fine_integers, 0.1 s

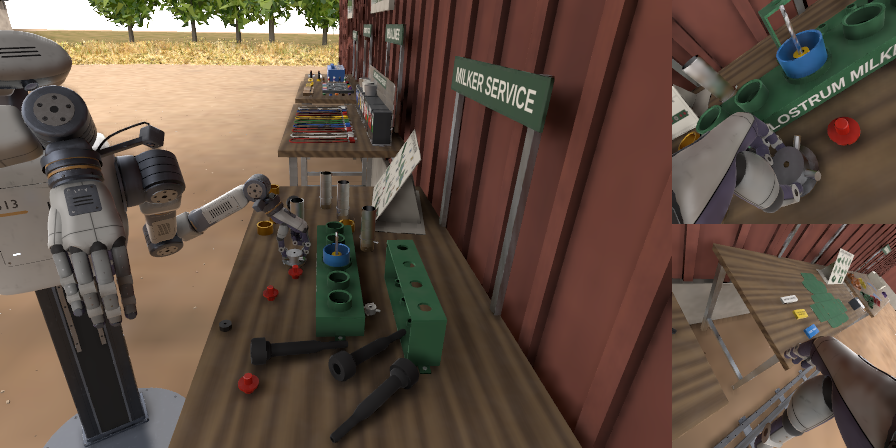R 509 91 329, 0 0 -100, 100 0 0, 96, tips 15 -12 123, 21 106 124, 4 106 125, -13 107 122, -28 104 102. L 64 563 28, 12 -7 -99, -52 -86 0, 26, tips 15 -18 124, 14 -74 125, 6 -44 70, -10 -41 62, -21 -40 56. Base. Camera 1042 86 641, -76 48 -43, 53 85 1
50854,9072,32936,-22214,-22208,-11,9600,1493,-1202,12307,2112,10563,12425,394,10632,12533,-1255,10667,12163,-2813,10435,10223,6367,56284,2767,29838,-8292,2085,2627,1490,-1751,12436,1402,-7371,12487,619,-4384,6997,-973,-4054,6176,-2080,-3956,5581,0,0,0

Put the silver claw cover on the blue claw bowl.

50852,9069,32936,-22213,-22208,-12,9600,1492,-1200,12307,2112,10562,12425,393,10631,12533,-1256,10666,12164,-2813,10435,10224,6370,56286,2799,29842,-8293,2088,1138,1704,-4635,11634,1840,-4519,11607,619,-4384,6697,-973,-4054,5876,-2001,-3900,5441,-10,-2,-4
